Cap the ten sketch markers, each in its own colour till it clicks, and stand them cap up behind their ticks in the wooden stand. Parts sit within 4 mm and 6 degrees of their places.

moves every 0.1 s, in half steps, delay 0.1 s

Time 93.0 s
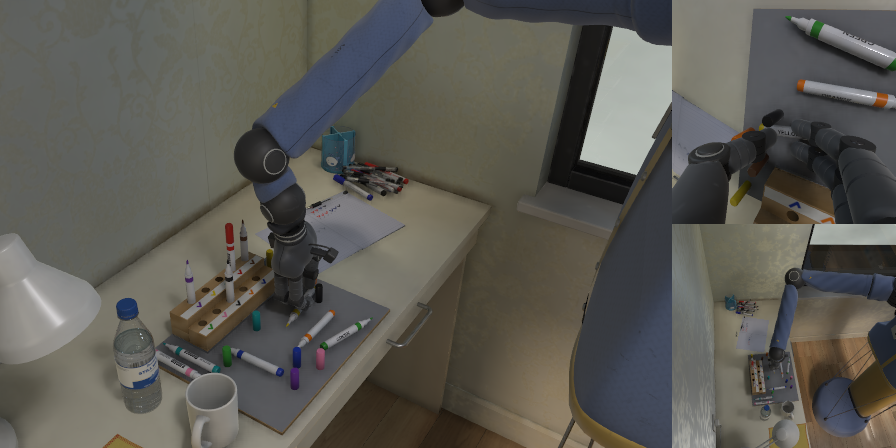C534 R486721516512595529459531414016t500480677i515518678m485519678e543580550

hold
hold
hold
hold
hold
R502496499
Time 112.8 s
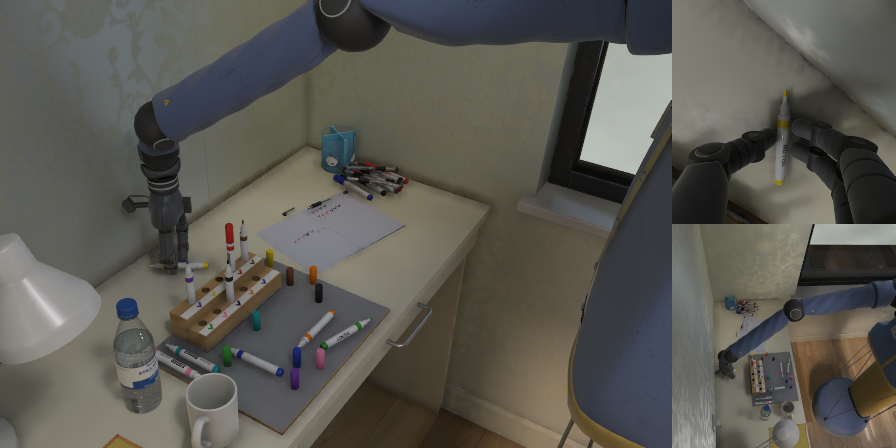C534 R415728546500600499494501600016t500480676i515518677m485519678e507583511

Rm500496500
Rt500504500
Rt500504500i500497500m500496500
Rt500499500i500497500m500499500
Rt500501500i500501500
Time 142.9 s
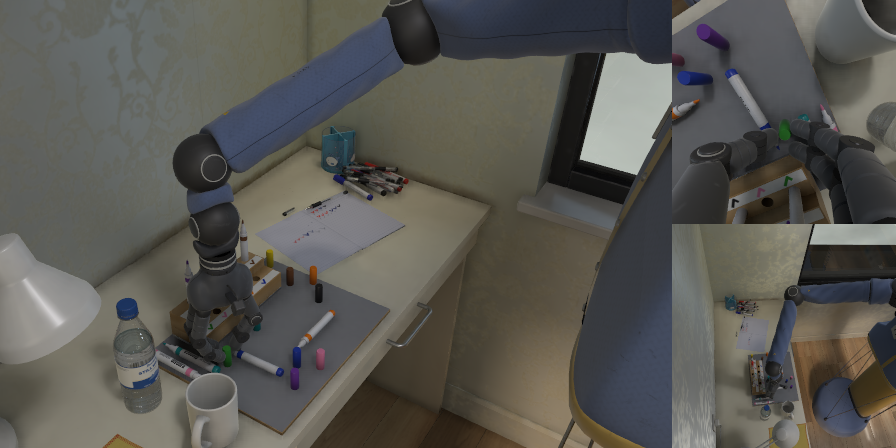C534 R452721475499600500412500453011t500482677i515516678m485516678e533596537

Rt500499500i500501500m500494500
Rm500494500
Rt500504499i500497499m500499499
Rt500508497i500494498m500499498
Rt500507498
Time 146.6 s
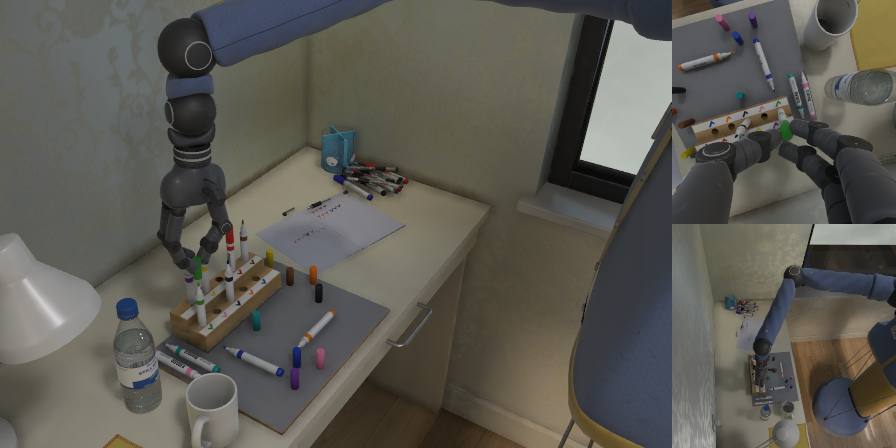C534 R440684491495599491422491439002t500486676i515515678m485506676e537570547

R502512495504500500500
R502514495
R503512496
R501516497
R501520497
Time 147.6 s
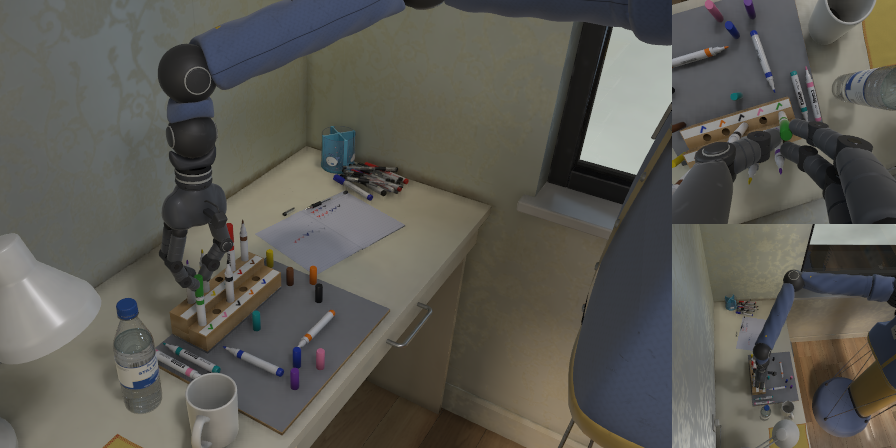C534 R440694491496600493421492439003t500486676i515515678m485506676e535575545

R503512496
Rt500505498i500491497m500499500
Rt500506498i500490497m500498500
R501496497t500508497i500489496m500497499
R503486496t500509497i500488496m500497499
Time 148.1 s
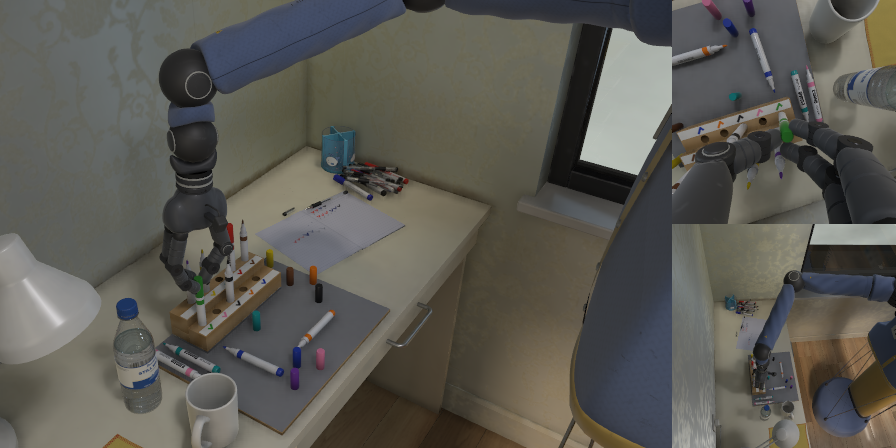C534 R440695491495600492422492439001t500487676i515515678m485506676e535576545

R503476496t500510496i500487495m500496498e496484500
R501470497
R501478497t500510496i500486495
hold
hold
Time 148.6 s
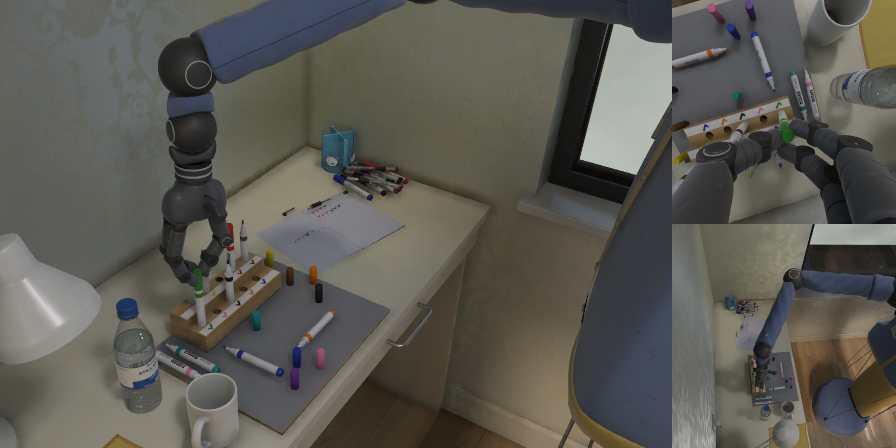C534 R440691490495600493422492439000t500488676i515516678m485502675e535573546

hold
R501510497
R501520497
R501516497
R501506497t500507497i500489495
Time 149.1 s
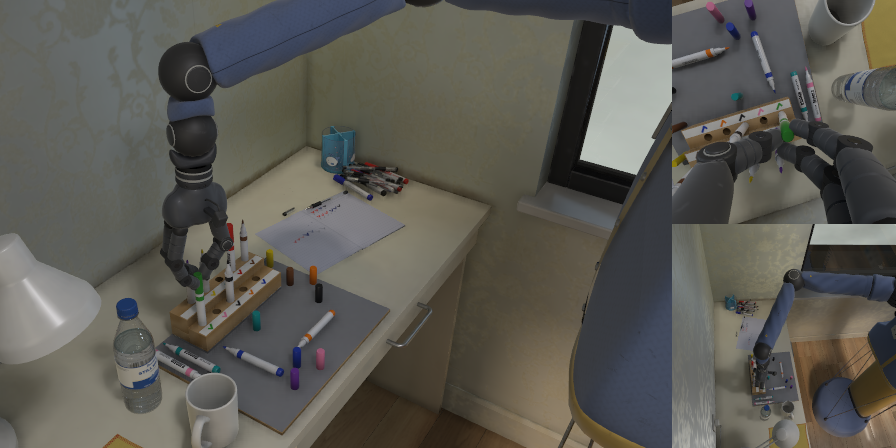C534 R440694491496600493421492439000t500488676i515516678m485502675e535574545

Rt500502499i500496499m500499500
Rt500499500i500501500m500501500
Rt500498500i500502500m500503500
Rt500497500i500503500m500504500
Rt500496500i500504500m500505501
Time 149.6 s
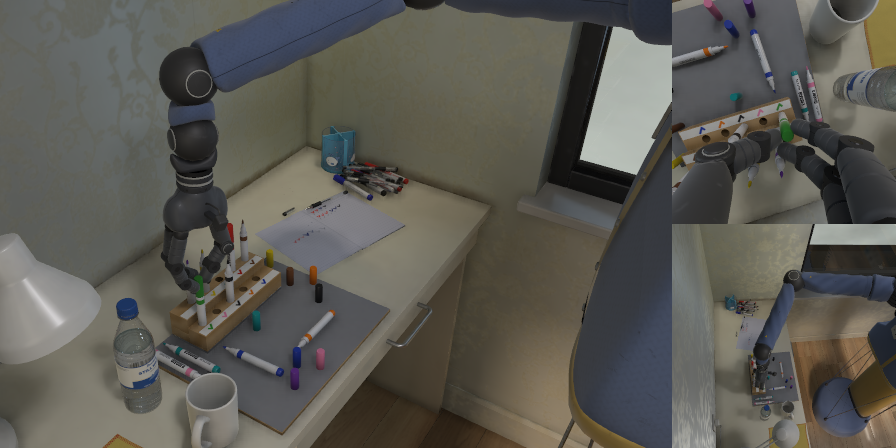C534 R440695491495600493421492439002t500486676i515518679m485503675e535575545

Rt500495500i500504500m500511502
Rt500496500i500501499m500511502
Rt500497500m500510502
Ri500498500
Rm500503501
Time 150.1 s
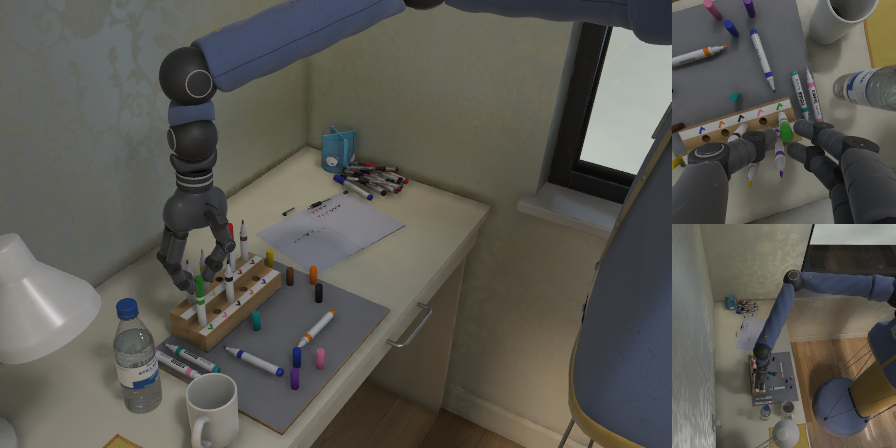C534 R440695491495600493421492439016t500480676i515520678m485516677e535575545

Rm500502501
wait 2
R501490497t500501500i500498500m500499500
R502482495t500504499i500496499m500496499
R507470483503492501500t500501500i500499500m500499500
R512460471504478503500i500501500
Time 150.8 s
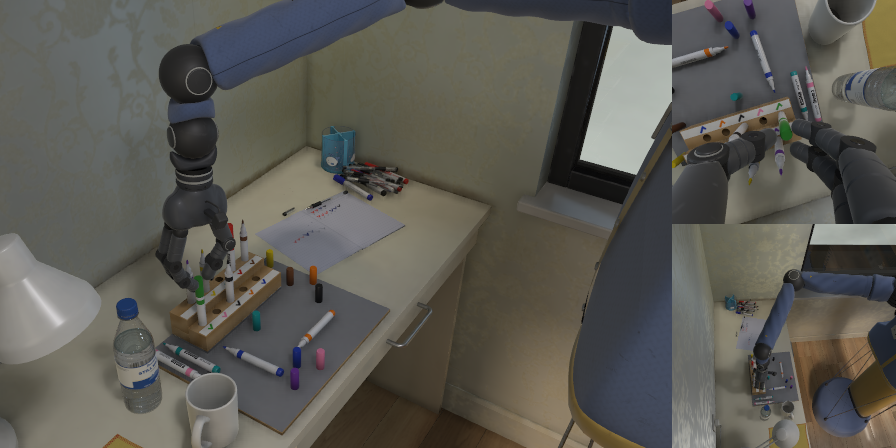C534 R440692490495600493422492438013t500481676i515517678m485517678e535573545

R512464464508454507500
R513478461513430511500m500501500e488468495
R511488460516418512500e484468491
R506498465519416510500e483470489
R505508470521416509500e482476487
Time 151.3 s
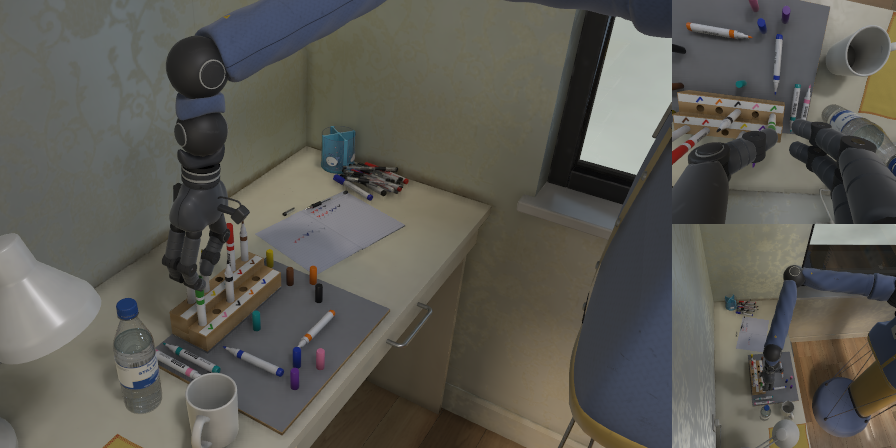C534 R443686481489599500469496405015t500481676i515519678m485518678e532564544

R501514472522416507500e481482485
R497522477523418506500e475486479
R493532479525420505500e473496476
R488544486524424503500e472504472
R482554492523428501500e471508470
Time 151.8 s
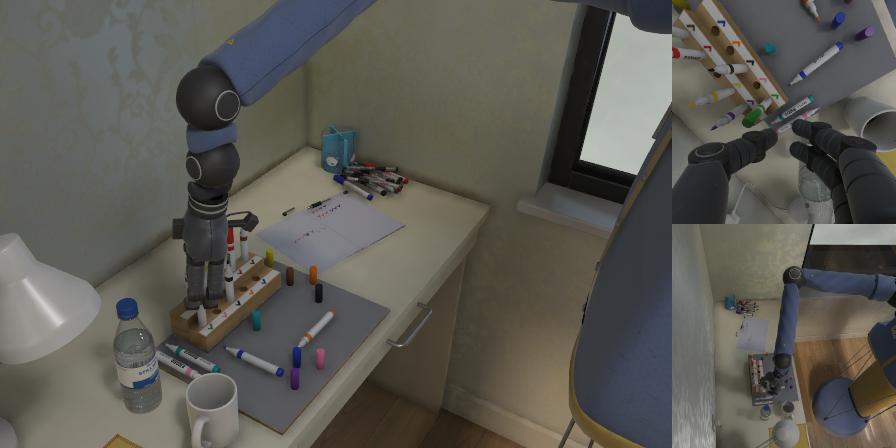C534 R442692475480598508539516409015t500481676i515519678m485518678e527561539

R477570499523436501500e470520469
R472572506521446500500e471528468
R475564509513462500500e480532475
R480544509508478502500e490526485
R490522503e496518493
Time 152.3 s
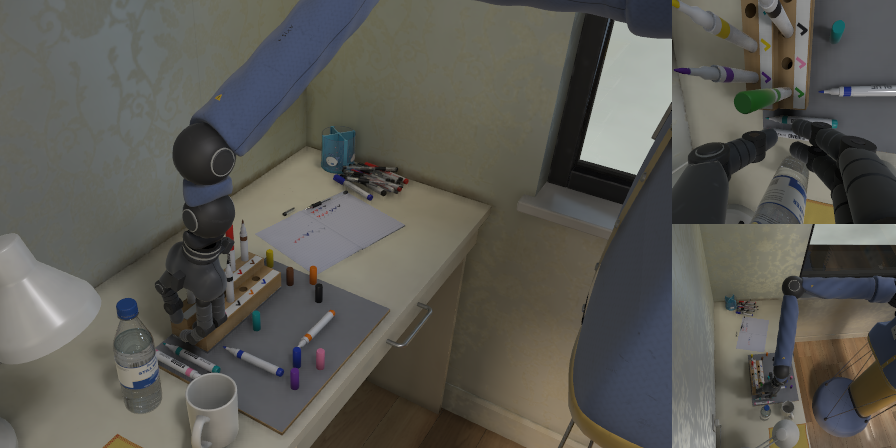C534 R434711477474595514581530449015t500481676i515519678m485518678e518566529

R498504501501498502500
hold
hold
R504520498
R504544498
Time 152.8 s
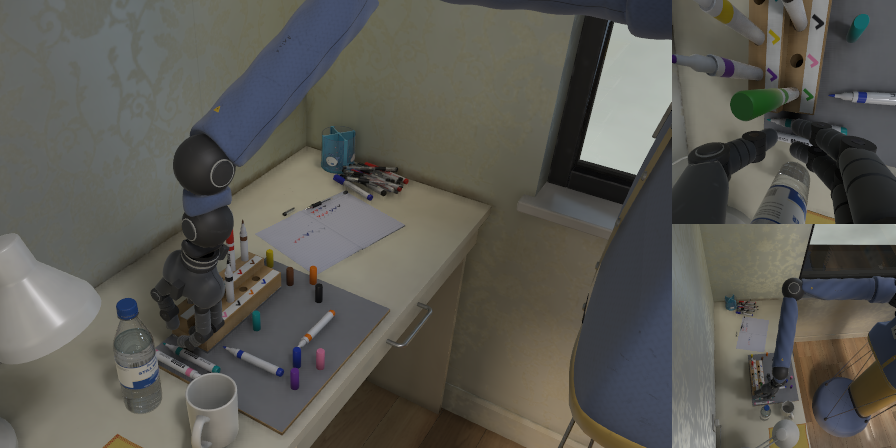C534 R433713477472595515582531451015t500481676i515519678m485518678e518567529

R504544498
R501530497
R501520497
R503514496
R502506499
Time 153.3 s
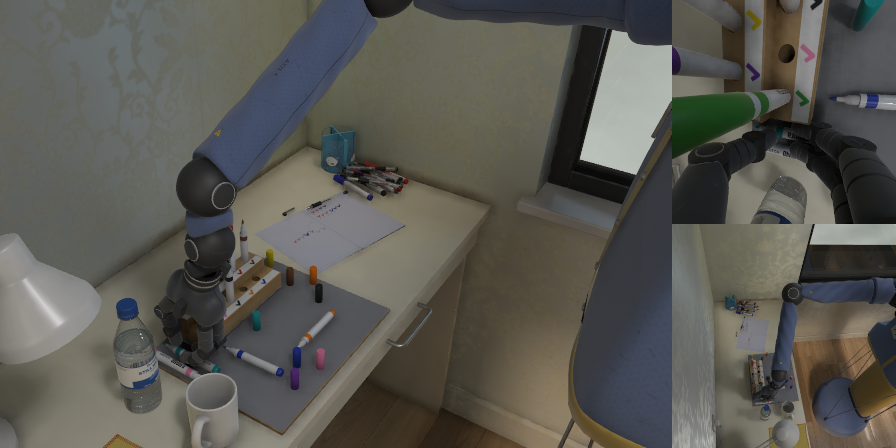C534 R434724477473595515581531451015t500481676i515519678m485518678e517575527

hold
R504500495
R511500492m500502501
R520500487e501500502
R529500482i500502501e502498504
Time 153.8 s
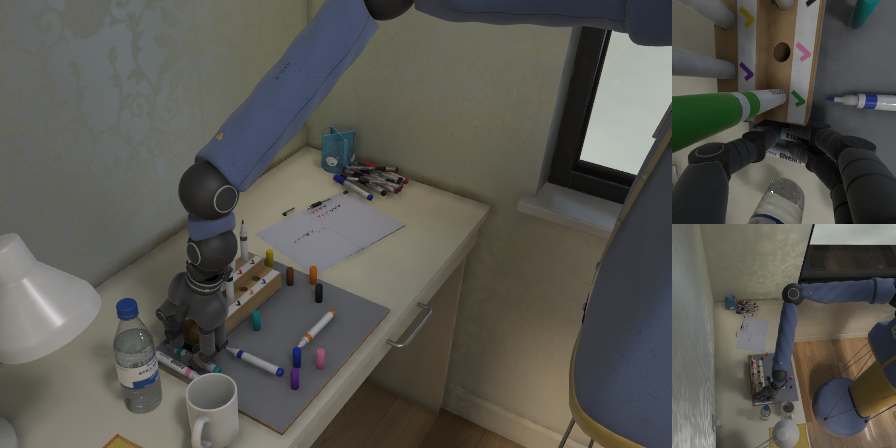C534 R435724477472595515581531451014t500481676i515517677m485517677e518575528

R536498478
R540498477m500504502
R540500477500500500500i500503501
R540500477m500504502
R536500478i500503501
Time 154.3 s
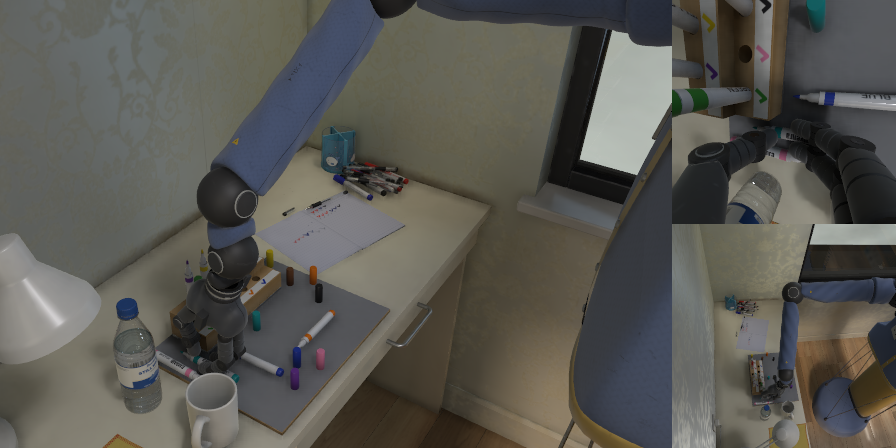C534 R444724471472595514581531451014t500481676i515517678m485517678e519575529

R531500481i500503501
R523500483i500503501m500504501
R517500489
R510498493i500503501
R504494495i500503501m500504501e498492501
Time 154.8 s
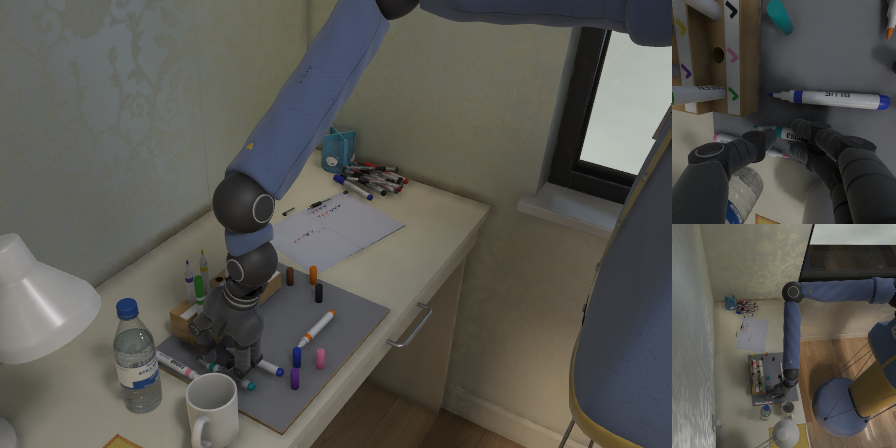C534 R451724468472595514581531451015t500481676i515518678m485518678e520575530

R503480496i500503501
R500466496
R499474498i500499500m500499500
R501490497i500498499m500497499
hold
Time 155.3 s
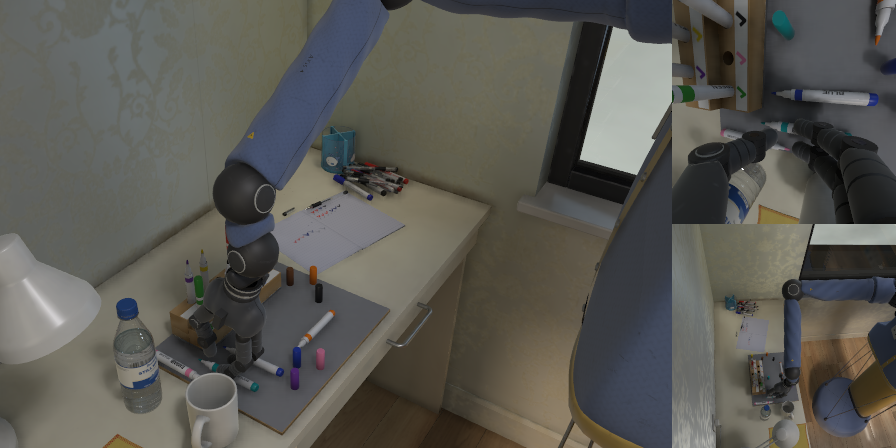C534 R451720467472595514581531451018t500481676i515521679m485521679e520572531

R501498497
R501498497500498500500
R501494497503484496500t500502499i500497499m500497499
R502488499506468490500t500501501i500498500m500498500
R502480499508446482500t500503499i500497499m500497499
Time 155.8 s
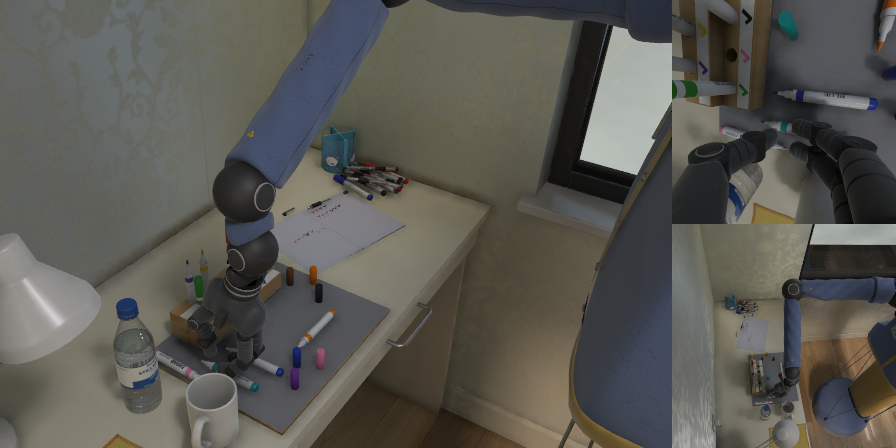C534 R451719467473595513586530459014t500481676i515518678m485518678e520571531

R501474497510428476500t500507498i500495498m500494498e479446482
R504474498507420476500t500499500i500500501m500500501e478438480
R504476498506420477500i500501501m500502501e478442480
R505484497505418479500e482456478
R504488498501418481500e480464475
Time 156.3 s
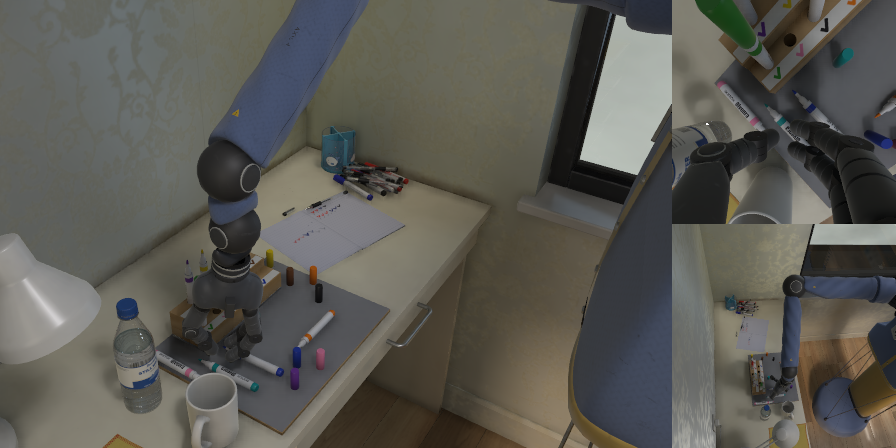C534 R452714467486599507595512528012t500482676i515516678m485516678e514556526

R504502498499418480500e477472469
R501512497495422482500
R502518499495438487500e492516489
R500516500498458492500
R502510499498478496500e504526507
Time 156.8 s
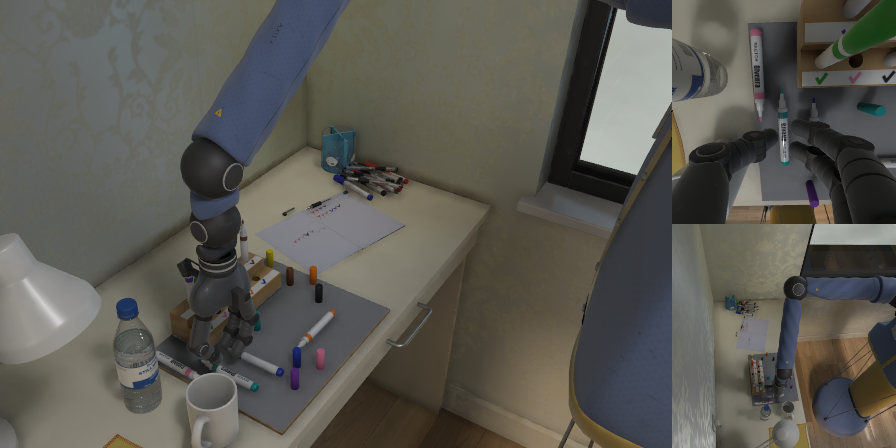C534 R453718467499600500555501584013t500481676i515517678m485517678e509551519

hold
R504498498
hold
R500500496
R500516496500500500500
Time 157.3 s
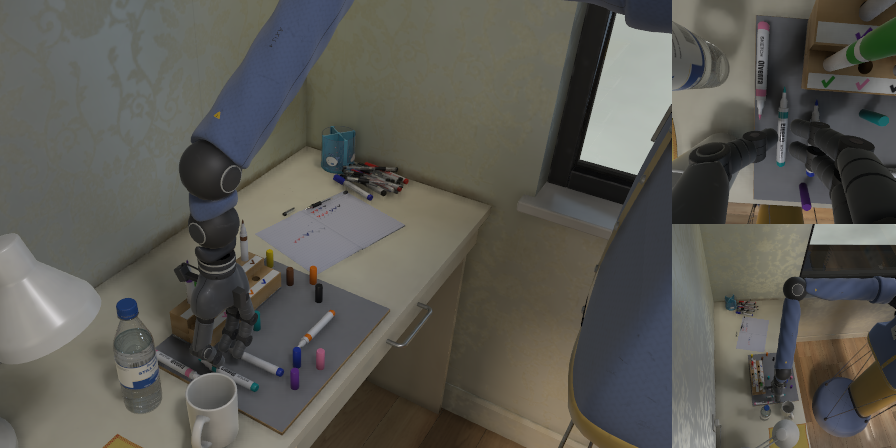C534 R453718467499600499552501585013t500481676i515517678m485517678e510553521

R500530496498498501500e514560518
R501532497e524576528
R503530501500500500500e519570519
R502522499e516554512
R500514496e511540508
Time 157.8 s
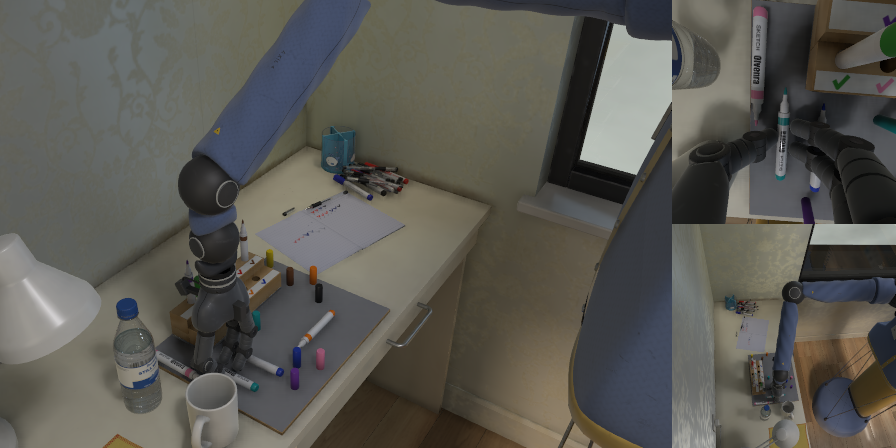C534 R453726467500600498551502586013t500481676i515517678m485517678e514568525

R500504496
hold
R501502497t500504500i500496500m500496500
hold
Rm500495500
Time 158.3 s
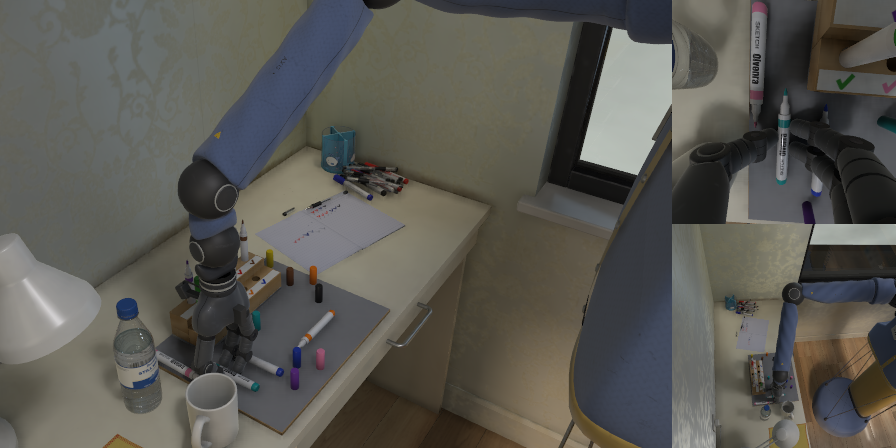C534 R453726467499600498551502586011t500482676i515516678m485516678e515570525

Rt500501500i500499500m500499500
Rt500504499i500497499m500497499
Rt500505498m500496498
R501500497i500496498m500495498
R501492497t500505498e509512509
R501482497e515514515
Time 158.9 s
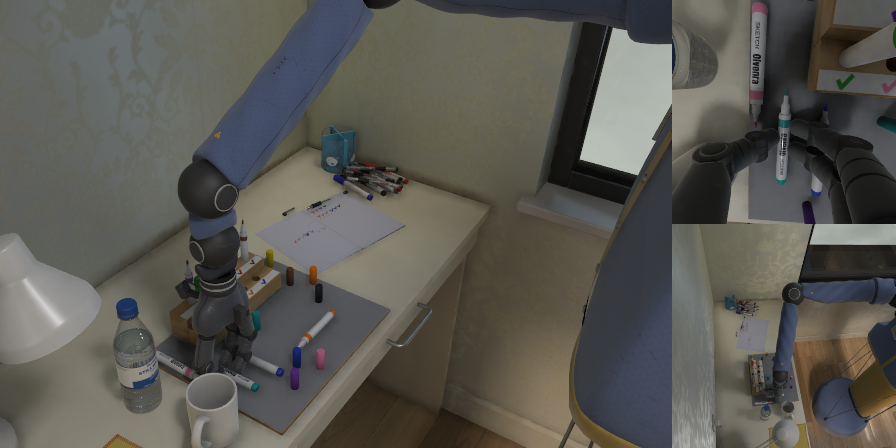C534 R453726467499600498551502586010t500483676i515515678m485515678e515570525

R502474499e516508517
R503472496e511500512
R503474496
R498480496
R499490498
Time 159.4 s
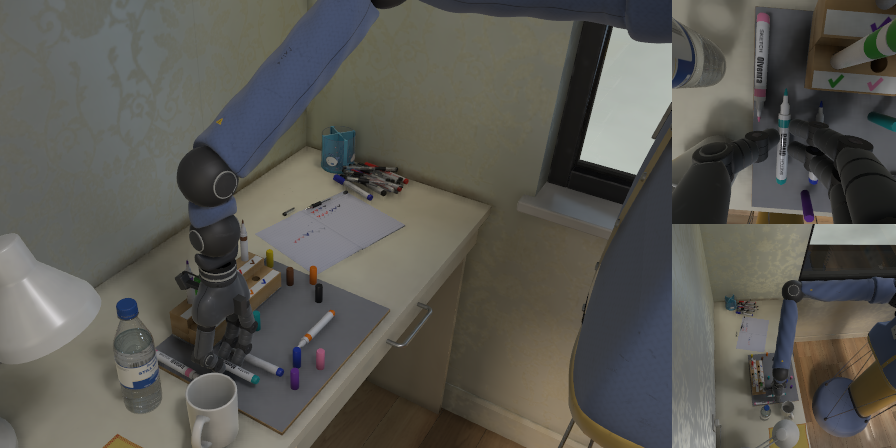C534 R453720467499600498551502586009t500484676i515515678m485515678e518570529

hold
hold
hold
R501476506
R502454517498504501500
R504442525498526508500
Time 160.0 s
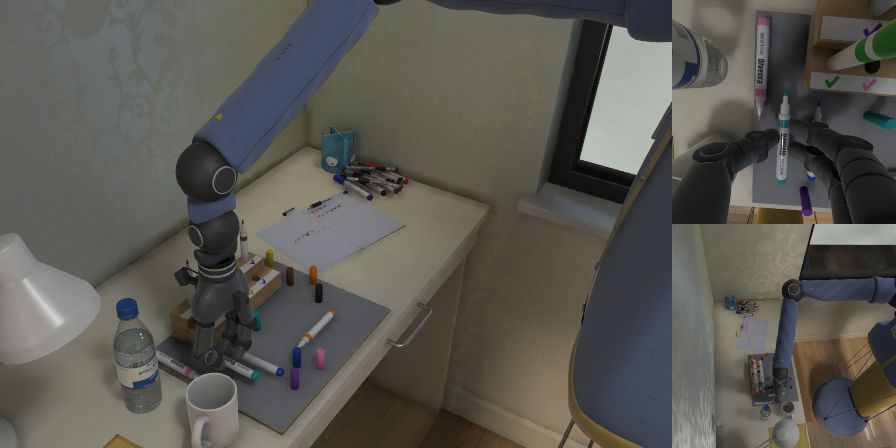C534 R453717468499600498552502585009t500483676i515515678m485515678e520566532

R508442528496552514500
R505448527492570520500
R505458522489578522500e575516564
R506464520484582522500e578520561
R505466518482584521500e577526554
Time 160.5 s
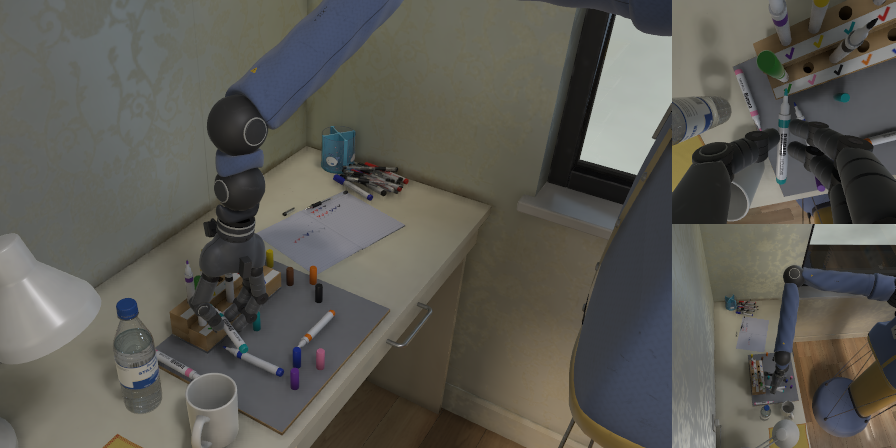C534 R454704475484599496585516550009t500483676i515515678m485515678e535566546

R505468518479582520500e580532552
R505470518477582521500e580538548
R505470518473582521500e580536544
R505472518470580520500e576538536
R505474518467580522500e576538532
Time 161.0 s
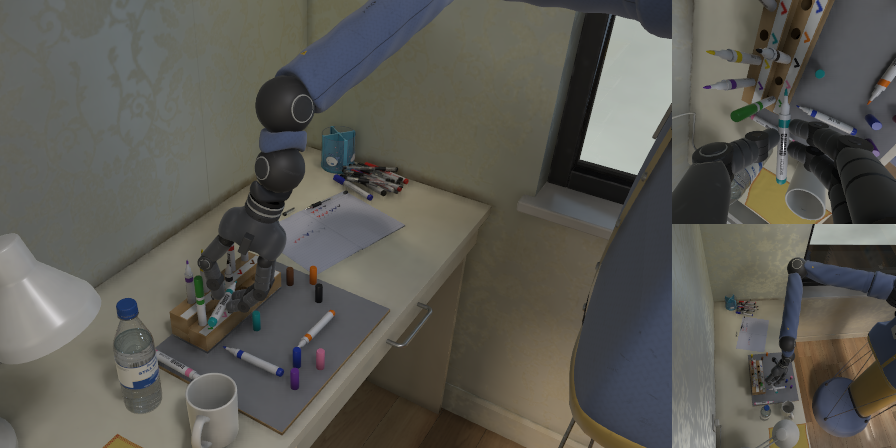C534 R455694482460592497585536462009t500483676i515515678m485515678e559575561

R504474516464580522500
R502474517462578522500
R504476516460576523500
R504478516459574524500e573544518
R502478517457574525500e568544513
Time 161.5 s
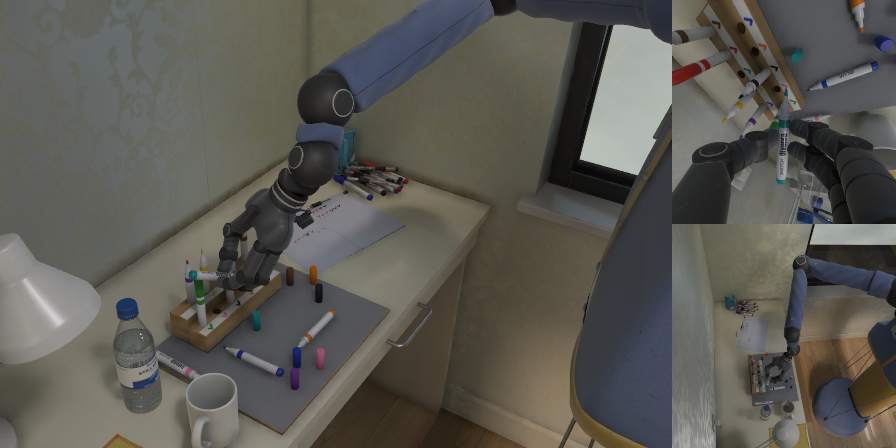C534 R455688488442582503526522406009t500483676i515515678m485515678e577586566

R502480517452572525500e571548510
R502482517451570526500e569550506
R502482517450570529500e567550503
R501484515449568532500e565552499
R501484515447564533500e565554495
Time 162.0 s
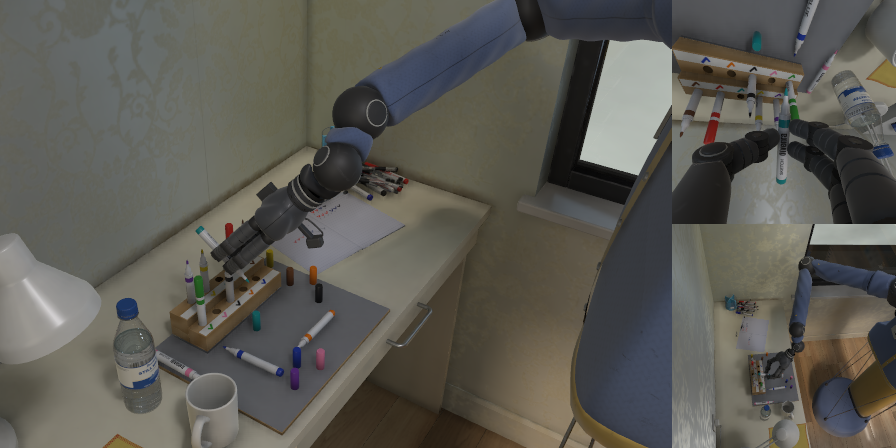C534 R455682494429569512460474412009t500484676i515515678m485515678e594599567

R500486513447562533500e559556491
R499488514446560535500e550554487
R499490514447558537500e542554485
R499492514449554536500e533556480
R498494513450550538500e524558476
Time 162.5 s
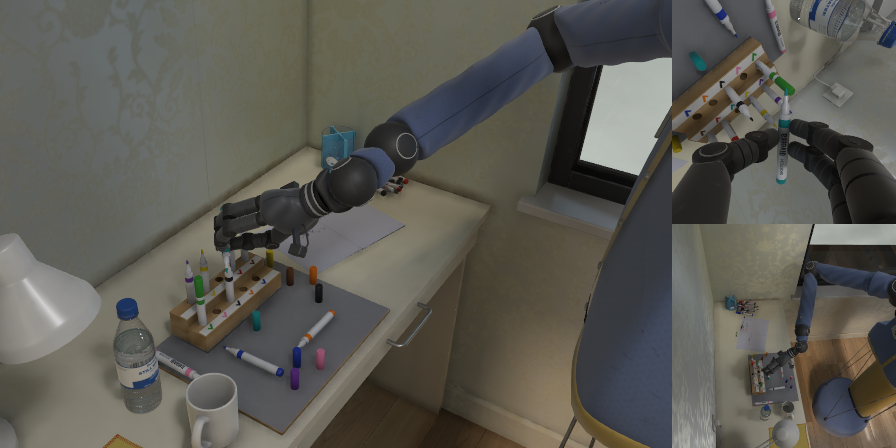C534 R455679499421557523439429464009t500483676i515515678m485515678e603610565

R497496511453546539500e514560472
R498498513454544541500e505564468
R496502514449544545500e501572459
R493504513445546550500e497584447
R492508515444546553500e493588440
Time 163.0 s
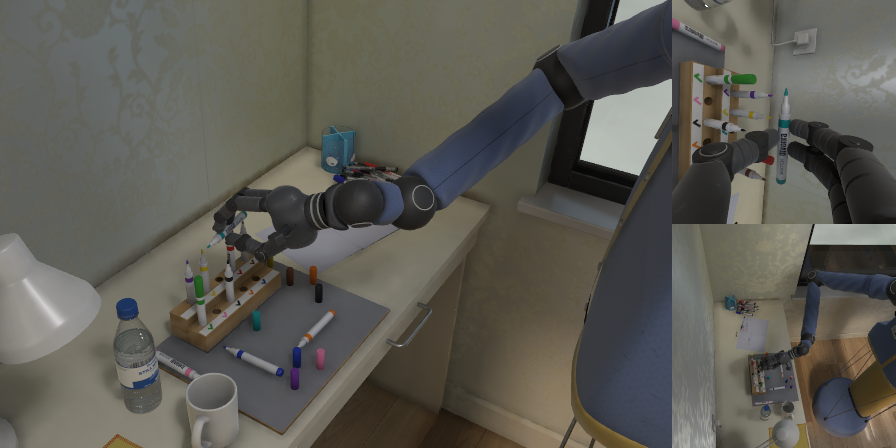C534 R454679505416541536472411536009t500483676i515515678m485515678e607631554

R492512515443544555500e492590434
R492518515445542559500e492588430
R490522515446538561500e490584426
R487530514447534562500e489580424
R487540514450530563500e486574423
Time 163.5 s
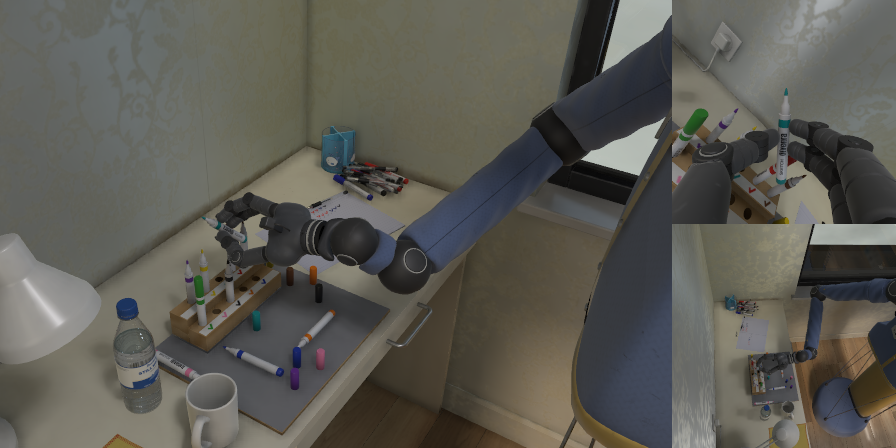C534 R452682510416523549528441576009t500483676i515515678m485515678e606648541

R486548512457524559500e482566424
R485552510463520554500e490568417
R487544505475512538500e501564422
R493530499487506523500
R496512497495504512500
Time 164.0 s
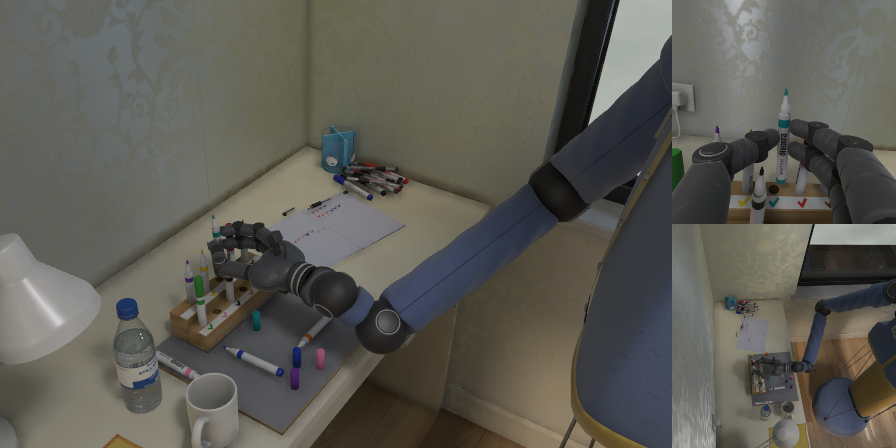C534 R448695515421503561561498579009t500483676i515515678m485515678e605668519

hold
hold
hold
R499502494
R498506492
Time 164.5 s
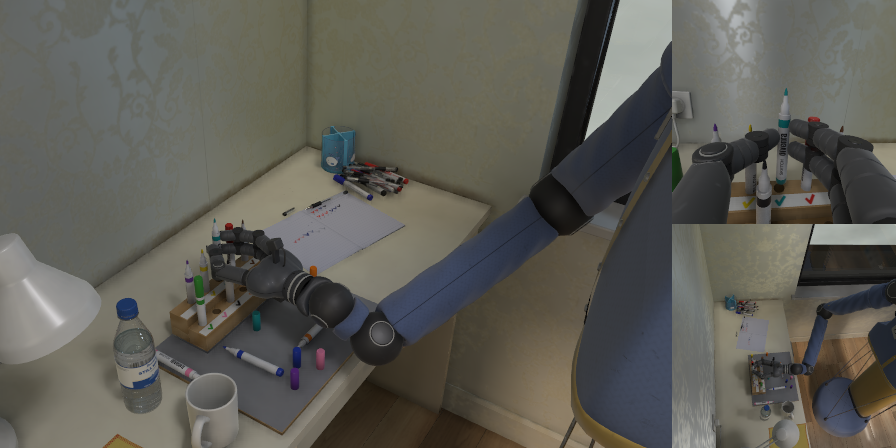C534 R448697515422501562562501578009t500483676i515515678m485515678e604669517

R499504494
R501502497
R501500497
hold
Rt500506498i500497500
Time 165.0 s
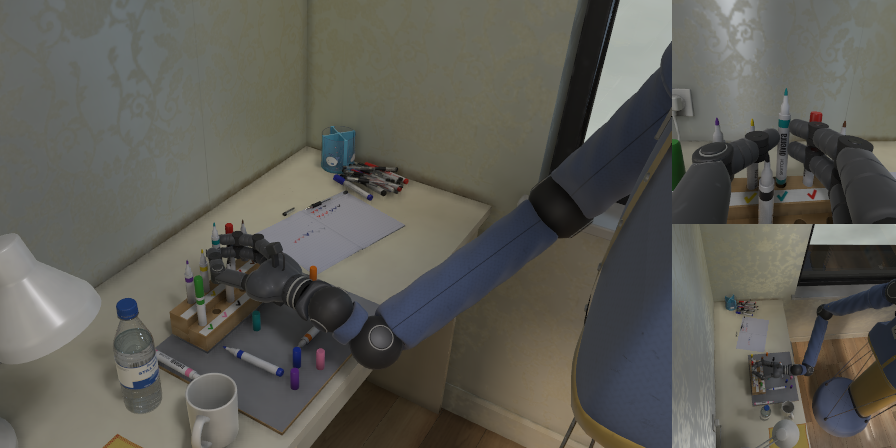C534 R448698514422501562562501578009t500483676i515515678m485515678e604669516

hold
hold
R501500497
R502502499
R502504499
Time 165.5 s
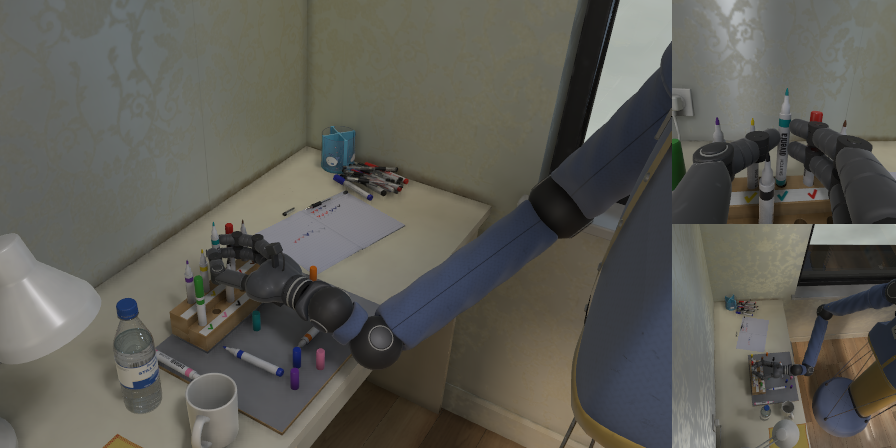C534 R448699514422501562562501578009t500484676i515516679m485515678e604669516

R501506497
R500508496
R501506497498500501500
R501502497
R501500497
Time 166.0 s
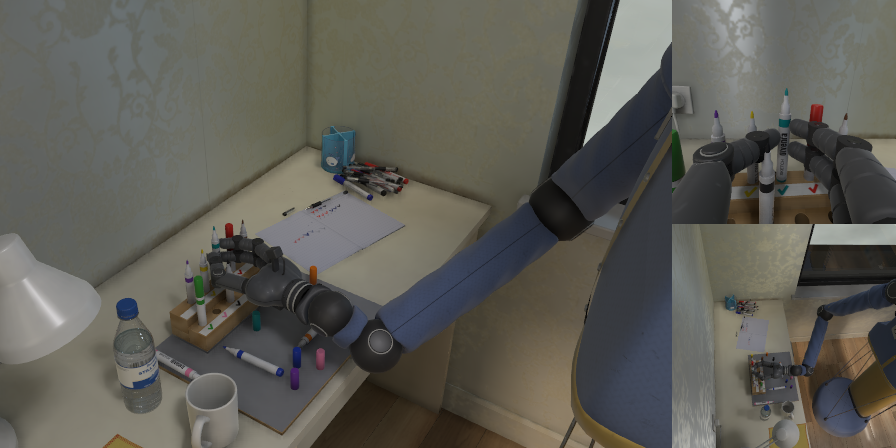C534 R448701515422501562562502578009t500484676i515515679m485515678e604670515

hold
hold
R501510497
R501520497
R501522497
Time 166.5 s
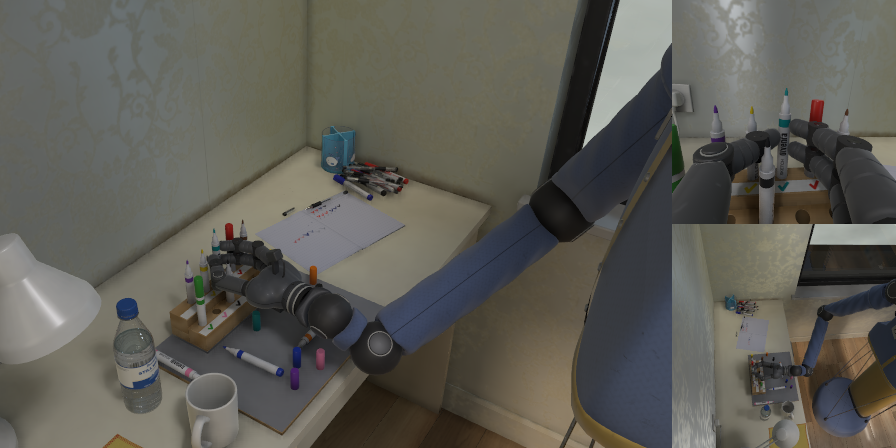C534 R448703514422502562562502578009t500484676i515515679m485515678e604671515

R502518499e497500499
R502514499
R501508497t500503499m500497500
Rt500501500i500499500m500499500
Rt500499500i500501500m500501500
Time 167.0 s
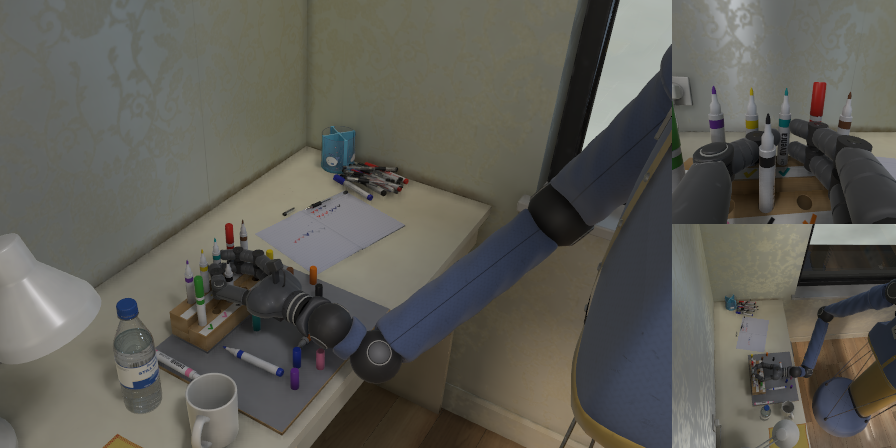C534 R448708514422501562562502578009t500484676i515515679m485516678e604672513

Rt500498500i500502500m500502500
Rt500498500i500503500m500502500
hold
Rt500499500
Rt500499500
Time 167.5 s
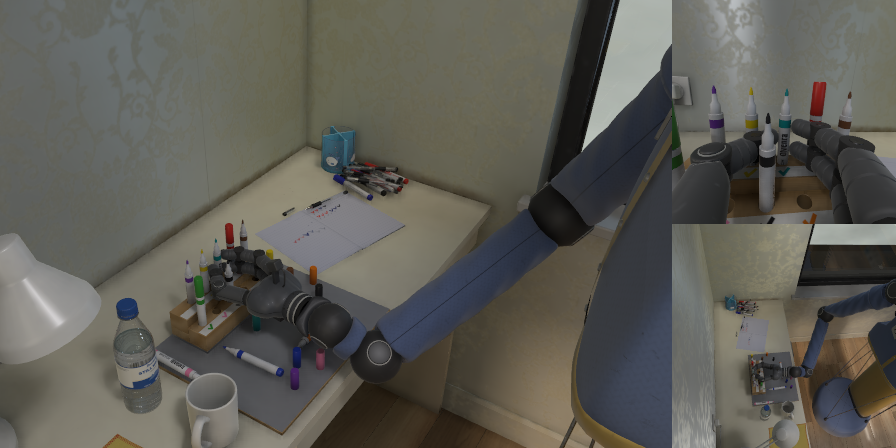C534 R448708514422502562562502578014t500482677i515518679m485518679e604672513

hold
hold
R501490497t500501500i500498500m500499500
R501482497
R501472497
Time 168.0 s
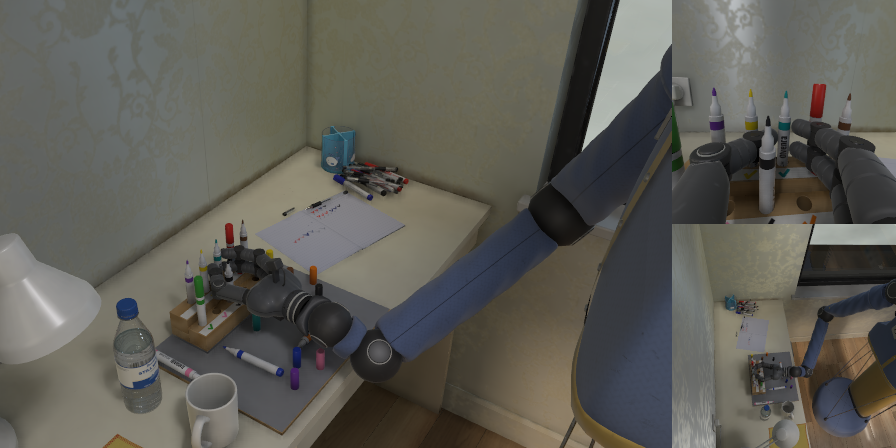C534 R448707514422502562562502578014t500481677i515518679m485518679e604671513

R501464497i500500499
R501460497e500488516
R500458496e498486517
R498456496
R498450496502498499500e513498507
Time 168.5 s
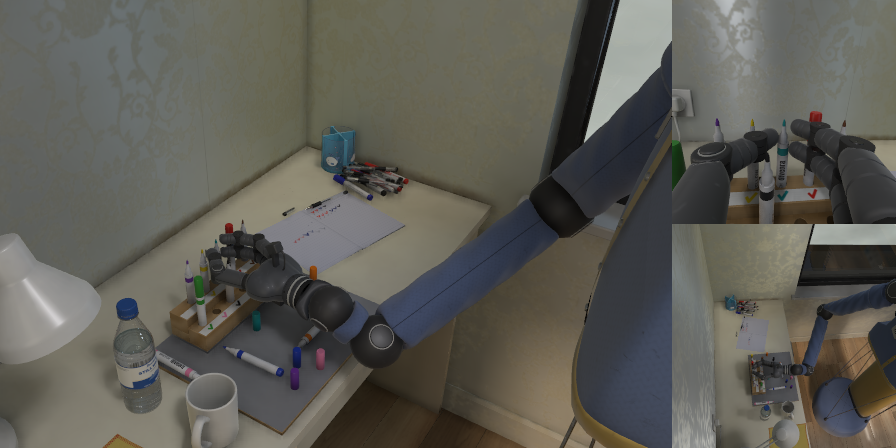C534 R448697514422502562562502578013t500482677i515517678m485517678e604669516

R503448496500494491500e533496514
R509452495497488481500
R521470489494478467500
R533490485494470455500
R541502483496468454500
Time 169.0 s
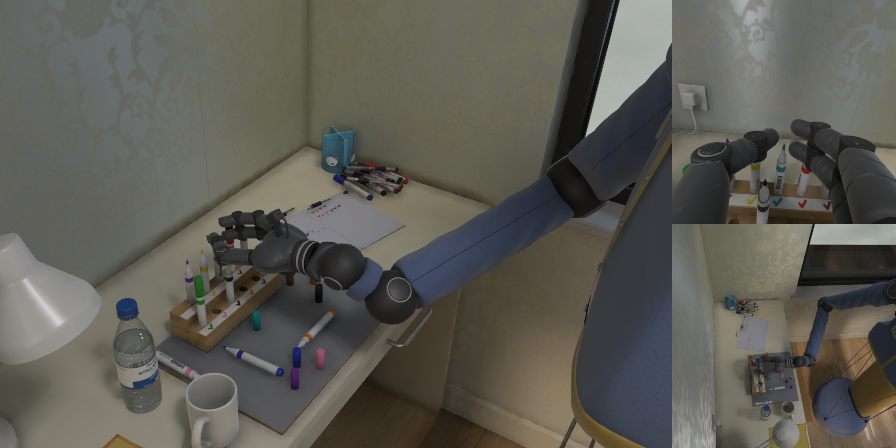C534 R451688512416523550549492587013t500482677i515517678m485517678e616660530

R541510483497468461500e557408594
R536514483500472466500e546414582
R534516482499474469500
R532514483500474470500
R533516485502474470500
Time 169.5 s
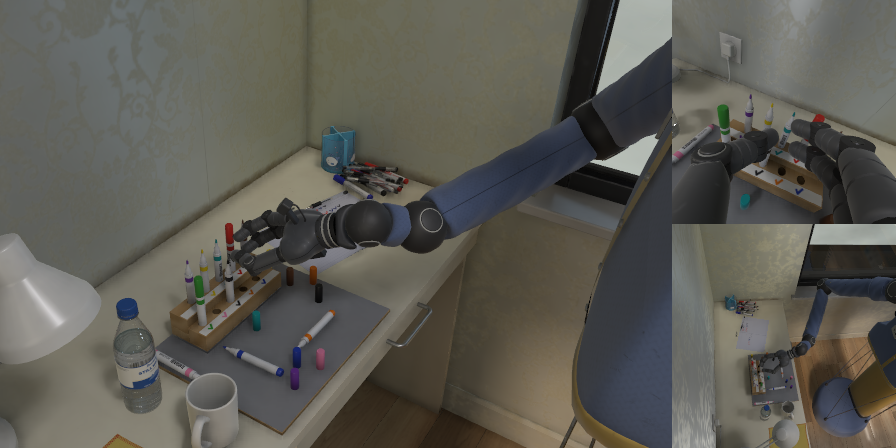C534 R460692508417547531525481595013t500482677i515517678m485517678e625644546

R533518485503474471500
R533520485503472471500
R533522485502472470500
R535524486504472469500
R536526483506468465500e471458527
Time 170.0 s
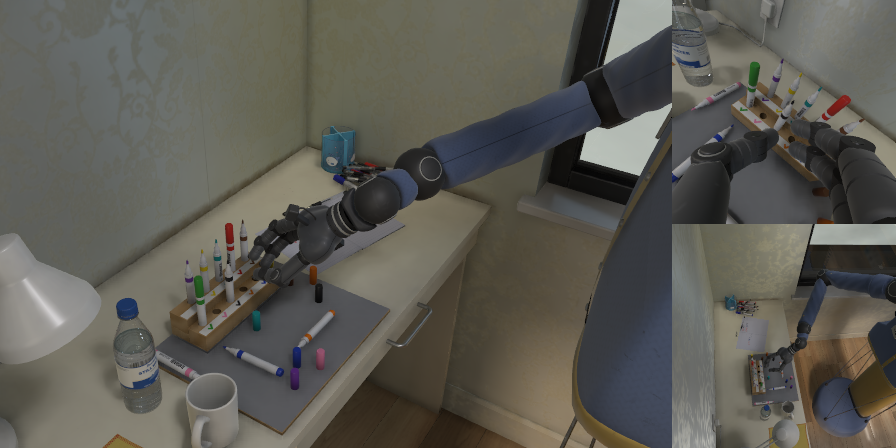C534 R470699503428568513492473596013t500482677i515517678m485517678e628630556

R537528480507466462500e454462524
R538530482508466460500e441470518
R540534481509462457500e427476512
R542534480511458453500e408478506
R543538479511454449500
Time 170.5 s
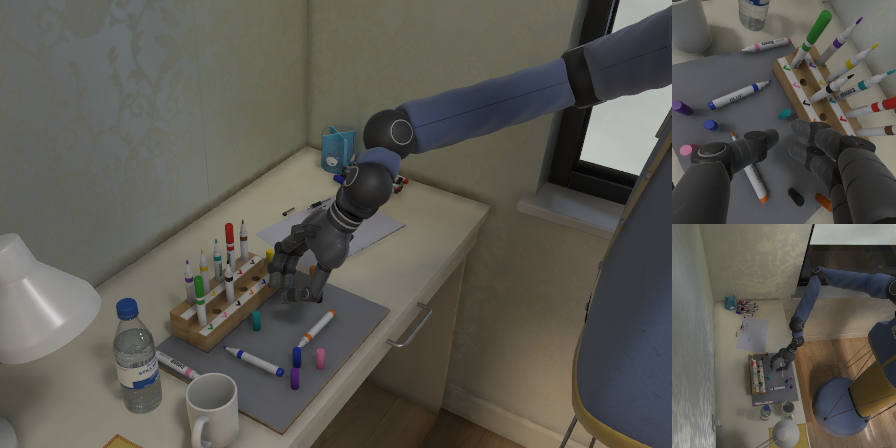C534 R480707498450586501455473585013t500482677i515517678m485517678e618624559

R539536479513452443500
R534536479514452441500e346486475
R521524484511460449500e351466480
R511512492508472460500e375448487
R505504497505486475500e421462492
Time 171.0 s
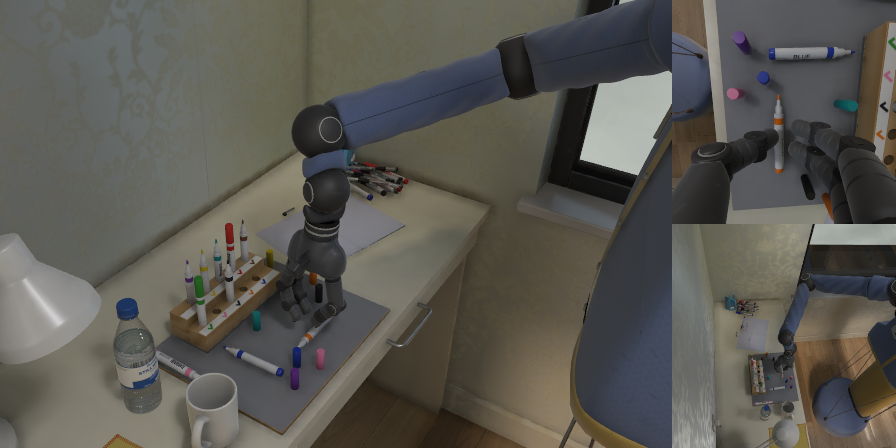C534 R489717493495600499416497554013t500482677i515517678m485517678e580616556

R502498499
hold
hold
R500516496500500496500e485492497
R498532496e477482499
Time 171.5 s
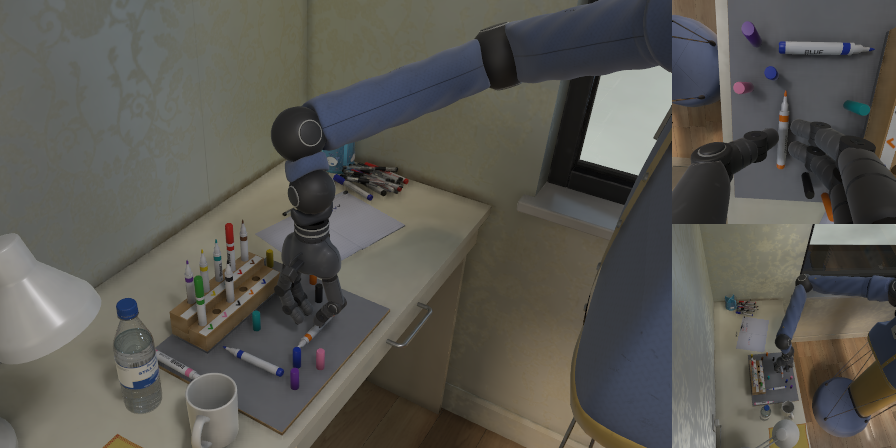C534 R490719493501600499415501553013t500482677i515517678m485517678e574614555

R498534496501500497500e479476502
R501528497e486480503
R501520497e490482503
R504514498e495488503
R502504499e499494503
